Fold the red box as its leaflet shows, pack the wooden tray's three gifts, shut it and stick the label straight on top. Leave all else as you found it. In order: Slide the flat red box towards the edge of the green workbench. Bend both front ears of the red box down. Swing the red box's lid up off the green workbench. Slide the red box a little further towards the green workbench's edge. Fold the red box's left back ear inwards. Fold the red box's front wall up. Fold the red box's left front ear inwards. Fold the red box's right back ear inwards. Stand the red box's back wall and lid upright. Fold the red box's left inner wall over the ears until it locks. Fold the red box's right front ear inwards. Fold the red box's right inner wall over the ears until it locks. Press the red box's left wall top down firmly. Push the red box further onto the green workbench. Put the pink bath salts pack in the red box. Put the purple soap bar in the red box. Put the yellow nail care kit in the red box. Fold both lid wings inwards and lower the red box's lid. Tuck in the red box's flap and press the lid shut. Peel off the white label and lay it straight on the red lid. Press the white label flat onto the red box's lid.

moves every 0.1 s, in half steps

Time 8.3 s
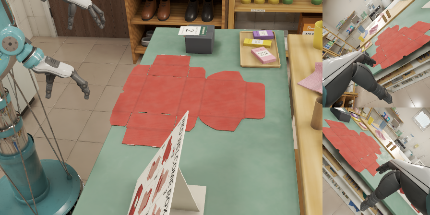C539 R417667483500600500600500499096t515488623i521606624m504606625e338658458 L419656573500600500400500502096t515512623i521394624m504394625e392612647

hold
B505502496
B516506487
B531511475
B543514465
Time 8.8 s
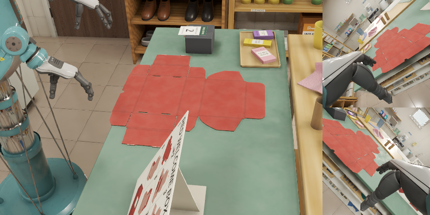C539 R422667481500600500600500493096t515488623i521606624m504606625e341658459 L429656571501600500400501507096t515512623i521394624m504394625e403612647

B549516460
B548516460
B542514465
B531510475
B516505487
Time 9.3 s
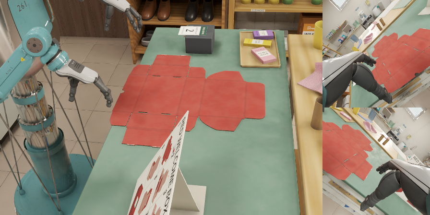C539 R437667474500600500598500481096t515488623i521606624m504606625e353658464 L454656563500600500402500519096t515512623i521394624m504394625e439612641

hold
hold
hold
hold
hold
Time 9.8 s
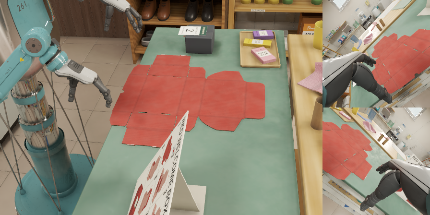C539 R436667474500600500598500481096t515488623i521606624m504606625e353658464 L453656563500600500402500520096t515512623i521394624m504394625e441612640

hold
hold
hold
R503502500 L503502500
R510504500 L512508506
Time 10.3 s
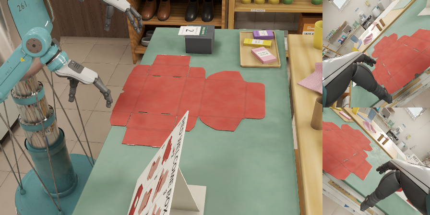C539 R436667474500600500598500481096t515488623i521606624m504606625e353658464 L454656563500600500402500520096t515512623i521394624m504394625e441612640

R521510502 L526518515
R548522501500500503500 L557538529500500503500
R576536501501500504500 L585556543501500504500
R594544502501500504500 L601566551501500504500
R600548502501500504500 L603568553501500504500
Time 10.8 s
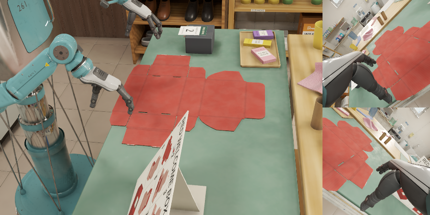C539 R453675474496600500598504481096t515488623i521606624m504606625e365658466 L473669573497600501402497520096t515512623i521394624m504394625e437614649

R600548502 L600566552500498503500e491504514
R600546502501498502500 L601566551500498503500
R597544502501498502500 L603566553500500503500
R588542501501500502500 L597564549500500503500
R561530501 L573546537
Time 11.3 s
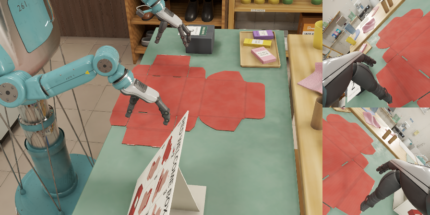C539 R477687475493600502598507481096t515488623i521606624m504606625e385653473 L498686586493600501402493519096t515512623i521394624m504394625e436616648

R534516502500500500500 L543528520500500500500
R513506500 L517512510
hold
hold
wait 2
R502498499 L502498499
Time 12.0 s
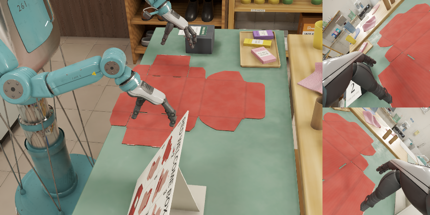C539 R480688475493600502598507481096t515488623i521606624m504606625e388651474 L502688588493600501402493519096t515512623i521394624m504394625e436618646

Re502508499 Le504500502
Re503516498 Le505504506
Re505526496 Le506512511
R500498500e508530494 L499498498e506518511
Re510532493 Le505522514
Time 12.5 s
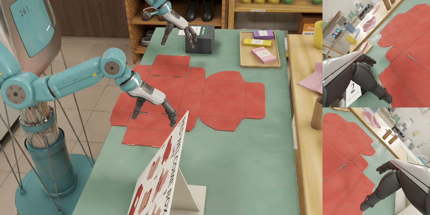C539 R480688475493600502598507481096t515488623i521606624m504606625e390656473 L502688588493600501402493519096t515512623i521394624m504394625e438620648

Re511532492 Le507522512
Re512532493 Le506522511
R500500500e511530494 Le507520510
Re509526496 L500500500e506516508
R500502500e508518497 Le504514505
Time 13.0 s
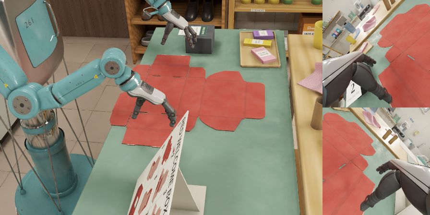C539 R480688475493600501598507481096t515488623i521606624m504606625e392664472 L502688588493600501402493519096t515512623i521394624m504394625e439625651

Re506510498 L500502500
R500500500
hold
L500500500
hold
hold
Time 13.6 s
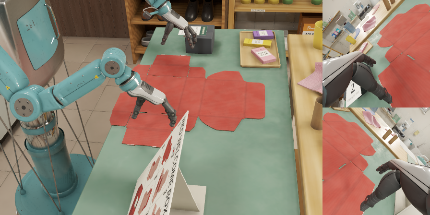C539 R480688475493600501598507481096t515488623i521606624m504606625e393665471 L502688588493600501402493519096t515512623i521394624m504394625e439627651

R502524499 L502524499
R502548499 L502548496
R500562497 L502562496
R502562499 L500562497
R500554500 L500552500
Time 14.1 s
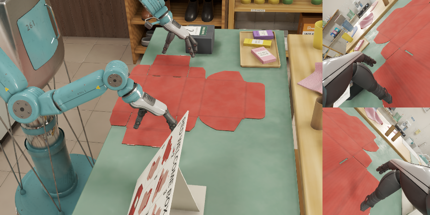C539 R481700474493600502598507481096t515488623i521606624m504606625e390668473 L502700587493600501402493519096t515512623i521394624m504394625e439632648

R500540500 L500538500
R500522500 L500520500
hold
L500510500
hold
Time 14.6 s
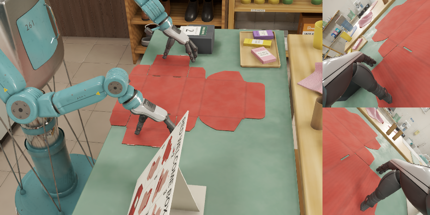C539 R481704474495600501598505481096t515488623i521606624m504606625e389669473 L502704587495600501402494519096t515512623i521394624m504395625e438634647

hold
R490506503 L490506503
R478502504m500501501 L479502506m501498501e496490515
R465502507 L466502508
R454502509m500497501 L453502511m500503501
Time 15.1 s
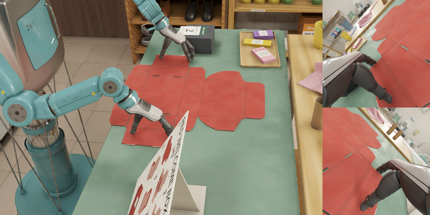C539 R476704475495600501598506481096t515488623i521606624m504609625e386671473 L498704588494600501402494519096t515512623i521394624m505390625e438633650

R444502509 L444502512m500504501
R442502509m500496501 L441504512m500504501
R447502510 L447504510m500504501
R456502508m500496501 L454504509
R474504505 L472504506m500504500
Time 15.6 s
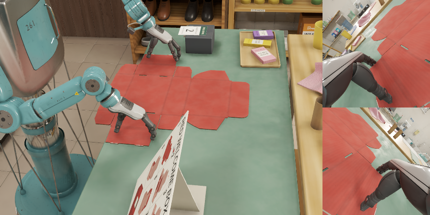C539 R463704478494600501598506481096t515488623i521606624m504607626e374675472 L485704590494600501402494519096t515512623i521394624m504392625e432634658

R488504501 Lm500505500
Rm501496500
hold
hold
hold
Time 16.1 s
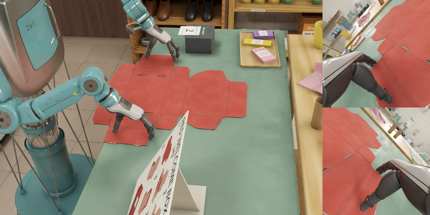C539 R463704478494600501598506481096t515488623i521606624m505606625e373675471 L485704590494600501402494519096t515512623i521394624m504394625e432634658

Re502494486 Lm499503501
R500502500e502484466
Rm500498501e504476452 Lm499502501
Re503472448
R505496496e511472454 L505496504m500502501
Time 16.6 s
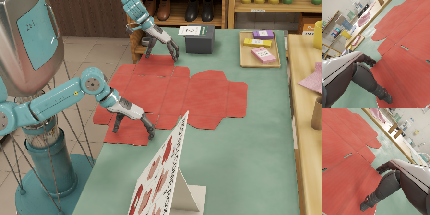C539 R463704478494600501598506481096t515488623i521606624m505605625e374671463 L485704590494600501402494519096t515512623i521394624m504394625e432634658

R521476484501502502500e525474471 L520478507501496502500
R518464494500498500500m499500500 L518466497501500502500m500501501
R485474539502484499500m499502500 L472474463500516500500m500498500
R451492585500468497500 L425490434499532498500m500498499e504502495
R440498603499458496500 L403496425498542497500e502506493
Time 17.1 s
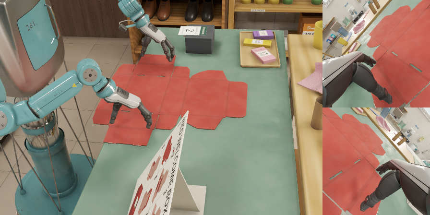C539 R459699488495600500600505496096t515488623i521606624m504606626e374669459 L477698582495600502406494533096t515512623i521394624m504394626e433632657

R441496607499452496500m500501499 L403494425496548495500e503508490
R444490608502450496500 L405492427496552495500e503508488
R452498586502452499500 L424498442500548500500
R483520533499462508500 L473522478506538508500
R506540491497474510500 L509542506506526508500
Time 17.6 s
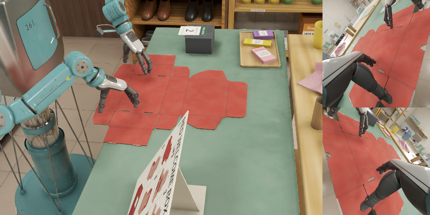C539 R449700506494600497594506535096t515488623i521606624m504607625e371670460 L461700569496600505426493567096t515512623i521394624m504394625e435633654

R510542480506486491500 L516542515491512494500
R499536488514494472500 L502536513475504476500
R488532494519502456500 L493534510466498465500
R492534499520508450500 L492534506464492462500m500500501
R494532505518516451500m501499501 L490532497467484463500
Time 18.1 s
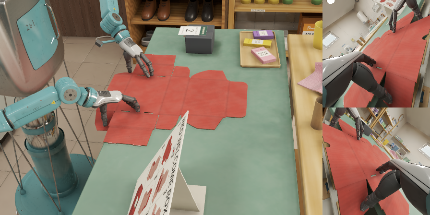C539 R450709505527596510590472534096t515488623i521606624m504607625e354671457 L462708570521596481429529565096t515512623i521394624m504393625e422643663

R495528514515528454500 L489532488471474465500
R497524522511540459500m501499501 L488528481475460466500e423596468
R499520526506546468500 L489520478481454472500
R501514522502542479500 L493514478488458481500m500502500
R500508513500528490500m499500500 L496508485496472491500
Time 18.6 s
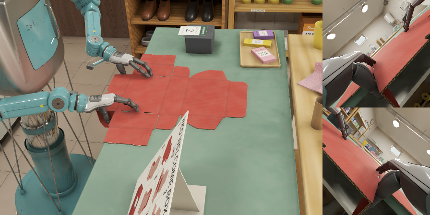C539 R450713510555583503583445503096t513488623i521606624m505607626e333681492 L461713566550583478424555534096t513513623i521394624m504392625e405665655

R498504501499504498500t502501500 L499502498499496498500
R500498493498484507500 L503498508502516506500t504500500m500502500
R502492483498470517500t504500500 L508494514506530515500m500502500
R503488478498462524500 L510490520512538523500t503499500
R502488476494464532500t502500500 L510488520518536527500m500502501
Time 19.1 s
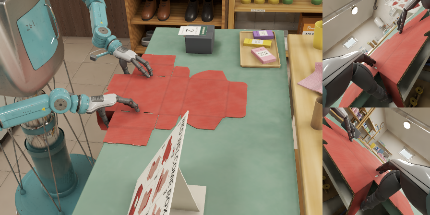C539 R450711507543590511587456523096t516488623i521606624m504607626e340678473 L462711569536590474428544553096t516512623i521393624m504393625e409658661

R503484480491472537500t501500500 L509482516523528530500
R503472488487480540500t499500500m500499500 L510472510527520532500t499500500i500502500
R504462492488486537500 L508462504525512529500m501504501e570424493
R502456496491492524500 L503458500517506520500i500499500
R500462500495496514500 L500464500511502512500m500499500
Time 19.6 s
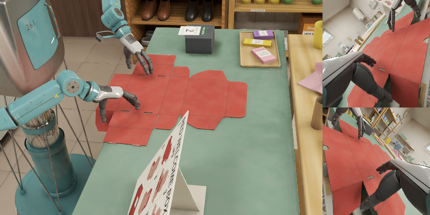C539 R449703504515599506591484538096t515488623i521606624m504606625e358669454 L462703571512599489429517569096t515512623i521394624m505396626e425639662

R500480500 L498480501
hold
hold
hold
hold
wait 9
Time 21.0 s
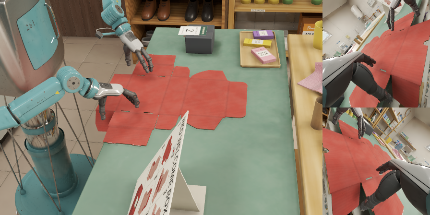C539 R449701504514599506591485538096t515488623i521606624m504606625e360668454 L462701571511599490429515569096t515512623i521394624m504394626e427638662

R505496496504504502500 L498496487501498502500t500492502i500506502m500502500
R512488489514508505500 L493490468502494503500t500489502i500511502m500507500
R528478471532516509500 L484484432504482505500i500514501m500511500
R545468453548526514500 L475482401505472506500t500495500m500511499e545544393
R558464444555532513500 L471490379506466508500t500496500i500501499m500504500e543552362
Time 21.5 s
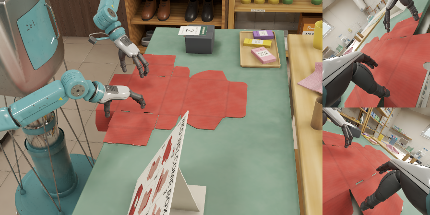C539 R456696498509595530597485520096t515488623i521606624m504606625e362666452 L458698555508600494419510558078t516501625i521409626m504406625e433643649

R561466444555532513500 L472500376505466506500t500496500i500501500m500504500e527552347
R557472452552532513500 L472498386502468503500t500492501i500505500m500503500e510542354
R553478460551532514500 L475496404501472502500t500499500i500501500m500502500e500528374
R551486464552530516500 L486520445502484503500t500494500i500503500m500502500
R551488469552528519500 L495546484t500502499i500498500m500501500
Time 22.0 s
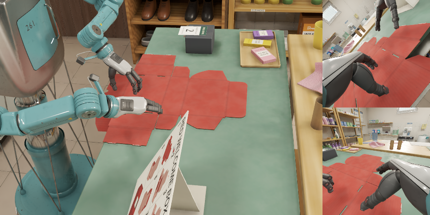C539 R471689488511572569599497487096t515488623i521606624m504606625e369666453 L453701532504600499408504538069t516494625i521411626m504409625e436653616

R552486473553524520500 L496534505498502487500
R551486474552522523500 L490506507492502466500
R553486470555520526500 L486500508490502450500
R554486472553518527500 L485504506489502446500t498502500e478524504
R542490479538514521500 L488504504491502459500t498502500
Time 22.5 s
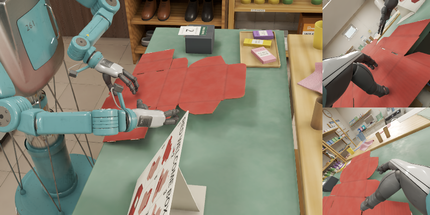C539 R485683481514534593593529476096t515488623i521606624m504606625e384663458 L451703533537592491415538538072t516497624i521410626m504409625e431659618

R523494488520508513500 L494502502495500476500t498502500
R510496493506504505500 L497502502497500490500
hold
R503502500500500500500
hold
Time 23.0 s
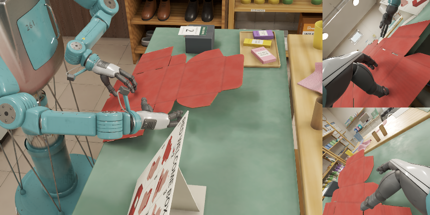C539 R487683480515529595591534476096t515488623i521606624m504606625e388662459 L451703533543589489418544537073t515497624i521410626m504409625e430660617

R500500500
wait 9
L501502502
R500498500
Re498512491 Le507510500
R500500500e497520490 Le510518500
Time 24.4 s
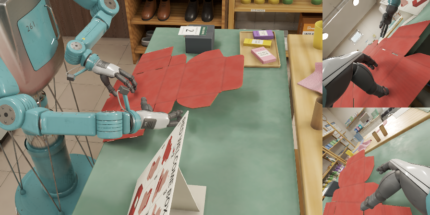C539 R487683480515529595591534476096t515488623i521606624m504606625e387662458 L451703533543589489418544537073t515497624i521410626m504409625e430661617

R502504499e498522491 Le508518501
hold
hold
hold
hold
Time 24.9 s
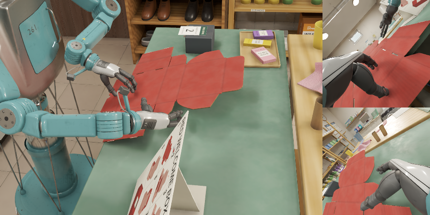C539 R487683480515529595591534476096t515488623i521606624m504606625e387665457 L451703533543589489418544537074t515498624i521410626m504409625e431663617

hold
R505518504503498500500
R512536509507496502500 Lt499499501
R522550529511490504500
R529550551512484503500
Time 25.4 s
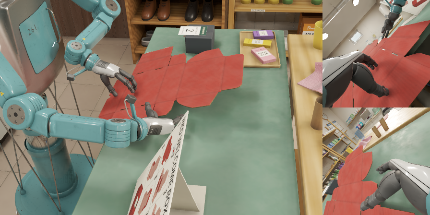C539 R490690484509523597591537483096t515488623i521606624m504606625e392664461 L451703533543589489418544537073t515498625i521410626m504409625e431663617

R529526578507476502500 Lt500499500
R524500592500470500500
R515482574497474500500 L501504502500500497500
R507480542497482500500 Lt499499499
R501486514 L504504499503500508500
